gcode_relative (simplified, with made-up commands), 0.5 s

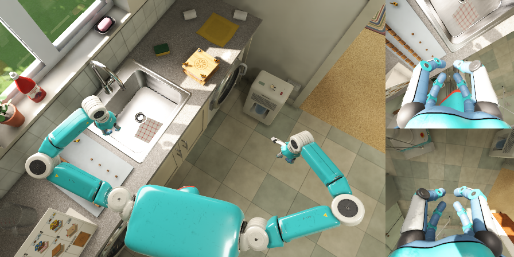R 417 -383 231, 0 0 -100, 50 -86 0, 26, tips 0 -20 123, 20 0 123, 0 20 123, -20 0 123. L 333 414 360, 2 0 -100, 99 -16 1, 25, tips 0 19 123, 19 0 123, 0 -19 123, -19 0 123. Base. Camera 13 -58 1438, 34 10 -93, 22 -97 -3

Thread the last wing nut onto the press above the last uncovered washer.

T1 G91 G1 X0.1 Y0.0 Z0.0 A0.0 B0.0 C0.0 S26.6
T2 G91 G1 X3.3 Y21.4 Z-14.1 A0.0 B0.0 C10.5 S24.4
M100 (base) -0.4 0.0 0.0
